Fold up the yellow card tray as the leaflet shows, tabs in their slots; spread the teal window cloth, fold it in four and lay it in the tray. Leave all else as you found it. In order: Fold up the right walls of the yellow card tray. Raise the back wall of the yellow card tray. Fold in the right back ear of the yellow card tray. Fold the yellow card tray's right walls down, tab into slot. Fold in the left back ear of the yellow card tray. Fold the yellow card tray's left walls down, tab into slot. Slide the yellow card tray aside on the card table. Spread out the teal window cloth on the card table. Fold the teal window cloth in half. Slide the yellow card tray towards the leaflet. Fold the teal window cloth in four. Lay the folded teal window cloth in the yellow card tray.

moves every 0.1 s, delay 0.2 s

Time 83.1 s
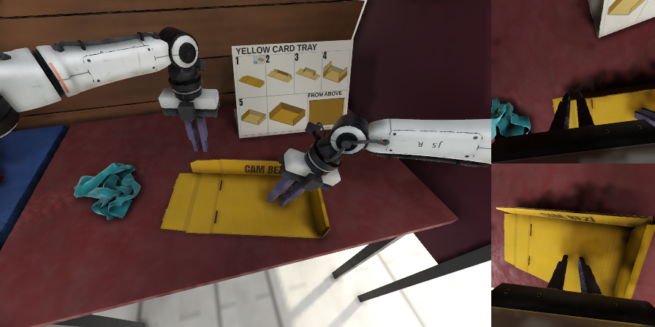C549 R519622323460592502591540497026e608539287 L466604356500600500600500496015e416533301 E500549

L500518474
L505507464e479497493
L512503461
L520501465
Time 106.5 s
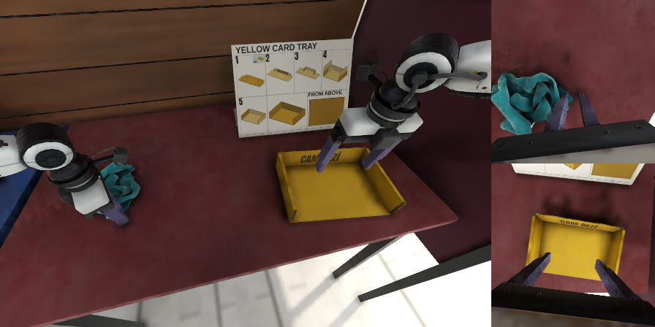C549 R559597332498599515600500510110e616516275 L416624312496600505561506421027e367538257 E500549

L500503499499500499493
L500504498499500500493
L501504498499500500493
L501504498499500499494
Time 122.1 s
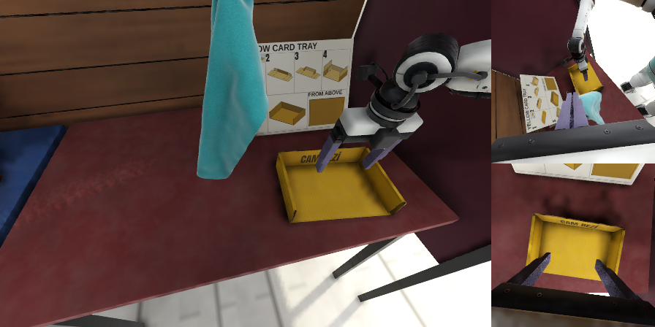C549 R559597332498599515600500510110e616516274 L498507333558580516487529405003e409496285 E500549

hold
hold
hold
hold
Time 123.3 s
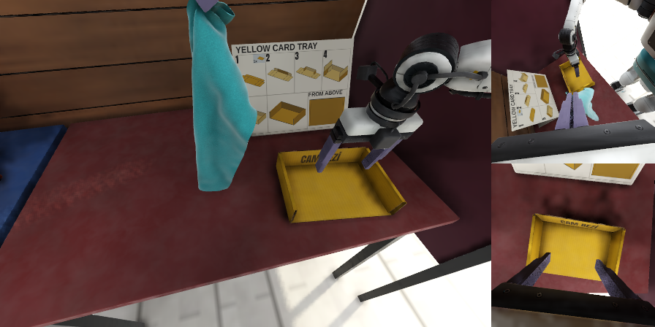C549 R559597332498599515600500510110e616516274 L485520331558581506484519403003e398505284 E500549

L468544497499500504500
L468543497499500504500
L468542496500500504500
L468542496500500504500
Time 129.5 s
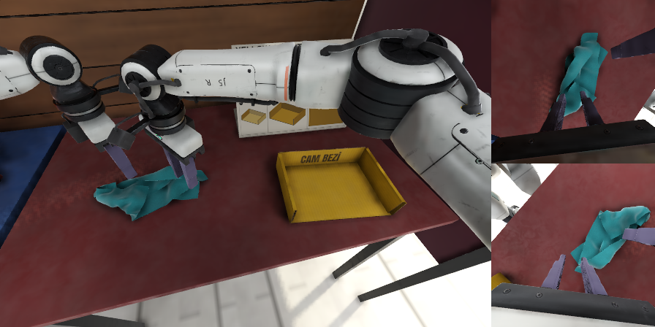C549 R460601325496600504429494570038e534526299 L423600332500600500571500430036e377532273 E500549

hold
hold
hold
R501505500500501500500 L500505499500516500500
R503511500500503500500 L499510498500532500500
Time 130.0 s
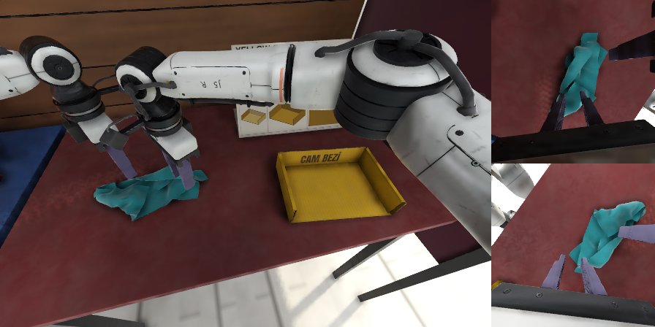C549 R460601325496600504429494570038e534526299 L423600332500600500571500430036e376532273 E500549

R504514500500503500500 L499512497500538500500
R503514500500503500500 L499512498500538500500
R503514500500503500500 L499512497500538500500
R504514501500504500500 L499511498500538500500e498501497
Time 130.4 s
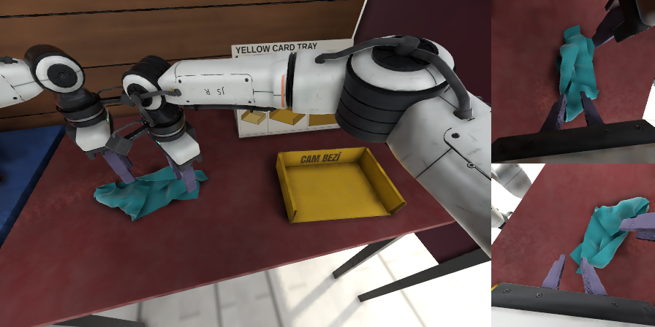C549 R461606325496600504432494573038e535529300 L423605331500600500532500405036e376534272 E500549

R504513501500504500500 L500511498500538500500e499501499
R504513501500503500500 L500511498500538500500e498504498
R503514501500503500500 L499512497500538500500e498504497
R503514500500503500500 L499512498501537500500e498502498
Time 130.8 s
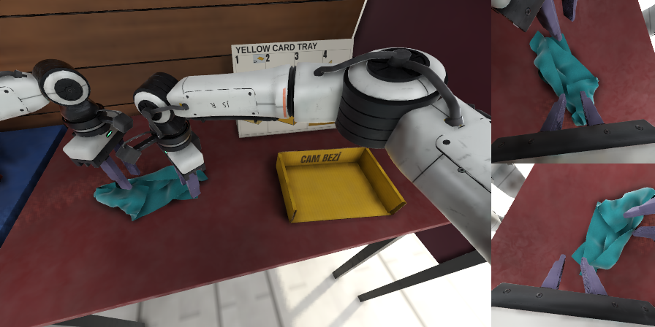C549 R463612325496600505436494577038e536532300 L422610330500600500475500403036e375536272 E500549

R503516500500503500500 L499513498500531500500
R502518501 L499515498500523500500
R499517504500501500500 L500516499500513500500
R496514506 L500515500
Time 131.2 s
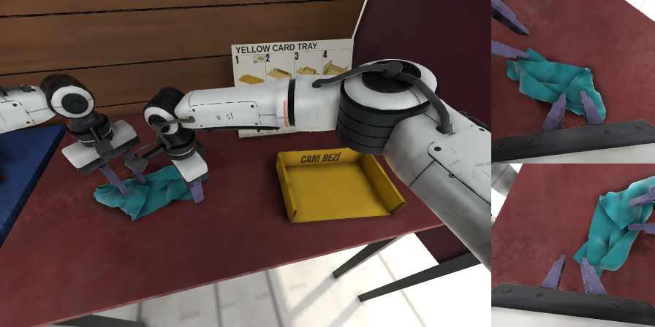C549 R464619325497600505440494579038e536535301 L422615329500600500431500428036e375537271 E500549

R495510507 L500515500
R495507506 L500514500
R496503504 L500509500500500499497
hold
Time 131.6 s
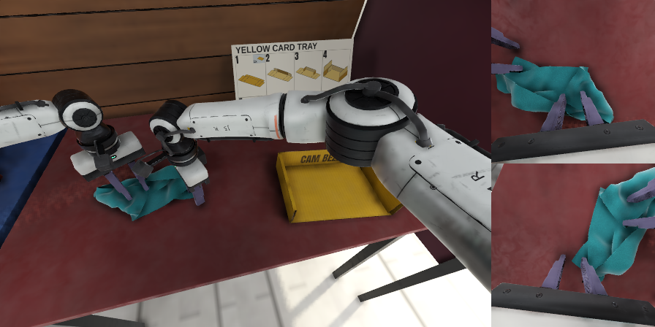C549 R462624328497600504440495580039e533539299 L422622328500600500426500433036e376540272 E500549

hold
hold
hold
hold
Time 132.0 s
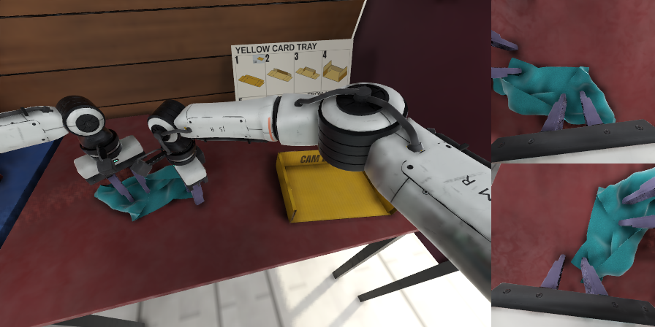C549 R462624328498600504440496580040e532539299 L422624329500600500425500433033e375540272 E500549

hold
L500502501
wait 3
R498503502501500501493 L499502500500500500493
hold
hold
L500502501500500500493
R498502503501501501493
L500502500500500500493
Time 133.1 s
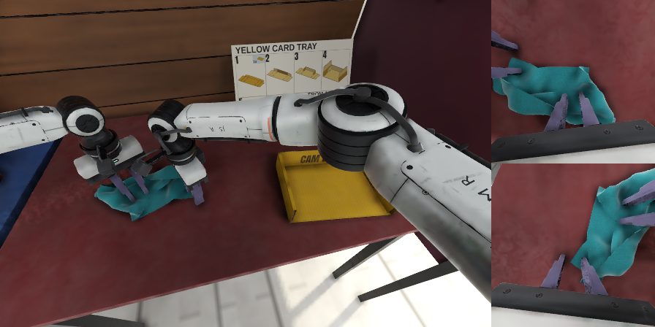C549 R462624328497600504440496580034e531539299 L422624329500600500425500433021e375540272 E500549

R499502502501500501493
L499502500500500500494
R500502501501500500493
L499501500499500500497
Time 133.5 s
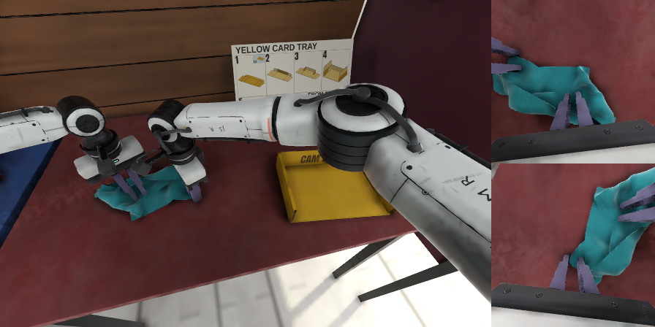C549 R462624329497600504440495580021e532539299 L422624329500600500425501433007e375540272 E500549

R500502500500500500494
hold
R501502500500500500497
hold
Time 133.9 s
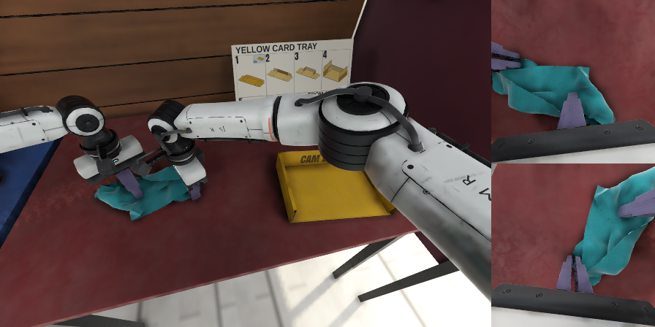C549 R461624329496600505440494580007e532539299 L422624329500600500425500433000e375540272 E500549

R501503500499500500497
hold
R501503499500500499500
hold
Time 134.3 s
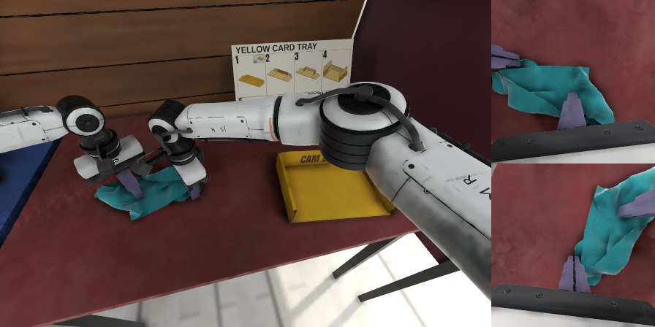C549 R461624329496600504440494580002e532539299 L422624329500600500425500433000e375540272 E500549

hold
hold
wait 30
R502500499 L499498500
R504492499 L496489499
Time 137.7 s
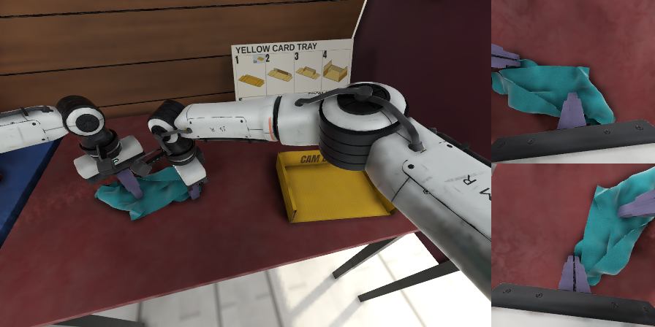C549 R461624329496600505440494580002e532539299 L422624329500600500425500433000e375540272 E500549

R505484498 L494479497
R505480498 L493474496
R505483498 L493477497
R502490499 L497488499500500500500
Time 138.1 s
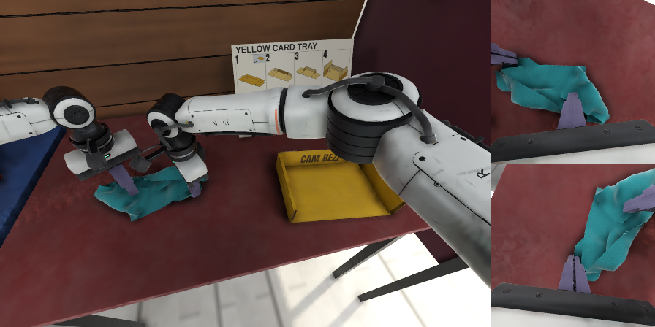C549 R463619328497600505440494580002e535535300 L419616327500600500426500433000e373538269 E500549

L499497500
R500500500
hold
L500500500500500500540
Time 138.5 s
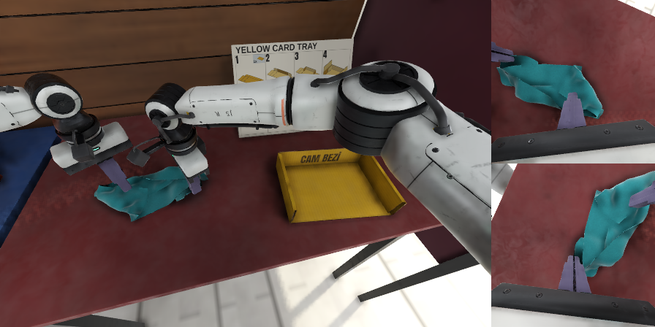C549 R464616328497600505440494580002e536534300 L418613327500600500426500433000e373537268 E500549

L502503500500499500540
L505506501500498500540
L506510501500498500540
L504512501500498500527
L502514501e502502503
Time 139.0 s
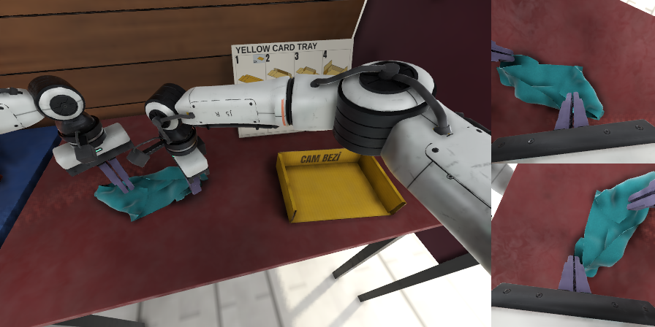C549 R464616328497600505440494580002e536534300 L420614327500600500427500432025e374538269 E500549

L501515501e502501503
L500515500
L500515499
L500511500
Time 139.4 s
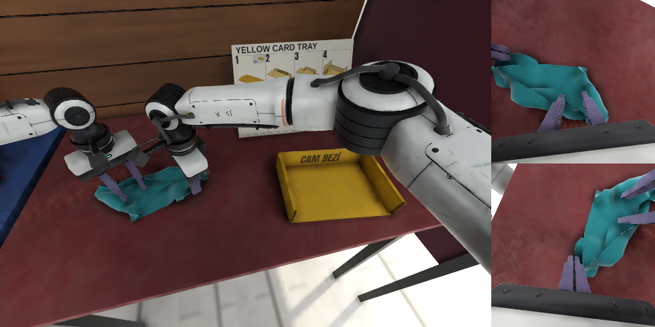C549 R464616328497600505440494580002e536534300 L421621327500600500428500431042e374539270 E500549

hold
L500503500
hold
hold
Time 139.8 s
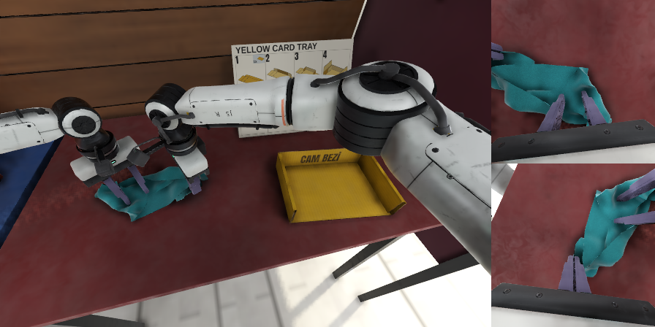C549 R464616328497600505440494580002e536534301 L421624328500600500428500431042e374540270 E500549

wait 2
L500503500500500500496
hold
L500503500500500500496
L500503500500500500496
hold
L499503499499500500496
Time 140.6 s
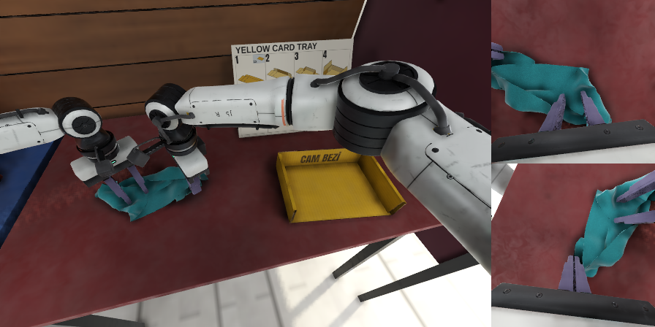C549 R464616328497600505440494580002e536534301 L421624328500600501428500431035e374540270 E500549

hold
L499503499500500500496
hold
L499503499500500500496
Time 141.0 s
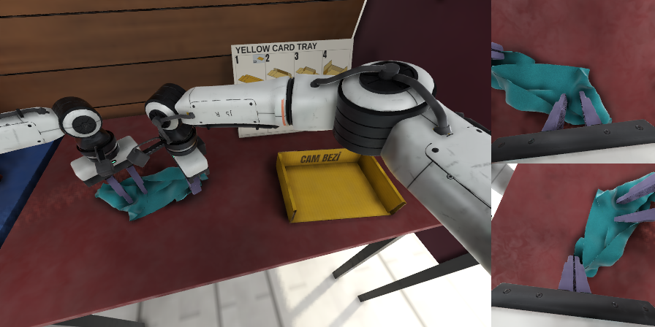C549 R464616328497600505440494580002e536534301 L421624328500600501428501431028e374540270 E500549

hold
L500503499499500500496
hold
L499503499499500500496
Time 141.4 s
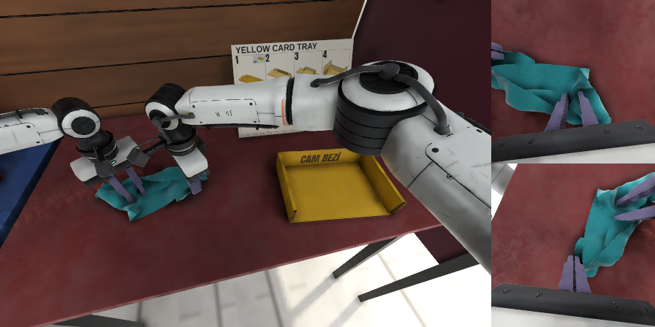C549 R464616328497600505440494580002e536534301 L421624328500600501428500431022e374540270 E500549

hold
L499503499500500500496
hold
L499503499500500500496
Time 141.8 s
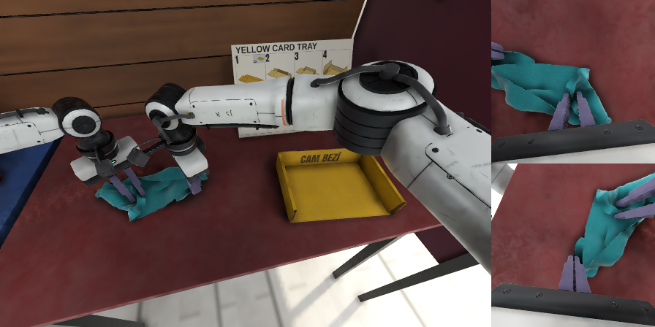C549 R464616328497600505440494580002e536534301 L421624328500600500428501431015e374540270 E500549

hold
L500503499499500500497
hold
L499503500499500500497
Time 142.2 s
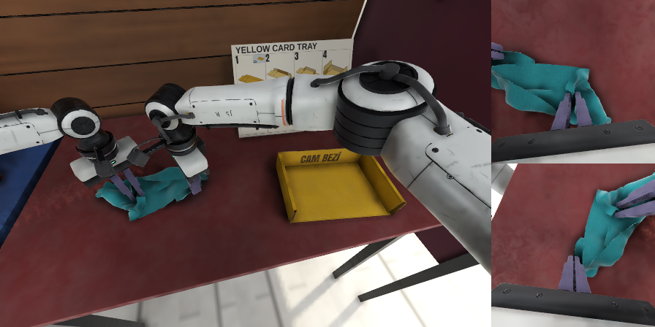C549 R464616328497600505440494580002e536534301 L421624328500600501428501431010e374540270 E500549

hold
L499503499500500500497
hold
hold
